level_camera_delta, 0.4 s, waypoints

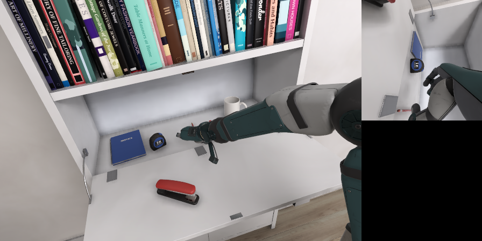R -14 503 652, 12 75 65, -93 -15 34, 29, tips 16 16 110, 16 77 108, 6 43 74. Camera 578, -7 53 85, 99 13 0

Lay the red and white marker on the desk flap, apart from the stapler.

R575530626496518491502t500498499i500502501m500500501
